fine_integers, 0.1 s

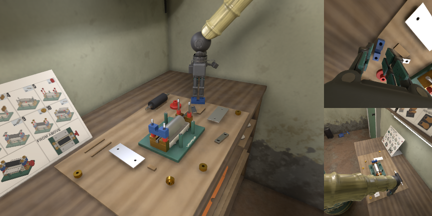R 720 -542 75, 0 0 -100, -22 98 0, 36. Base. Camera 519 302 464, 38 -79 -48, -91 -40 -5
71987,-54161,7471,-3421,31191,-33,3574,0,0,0

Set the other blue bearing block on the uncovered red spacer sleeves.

72051,-54086,6611,-3420,31190,-28,3574,10,3,1
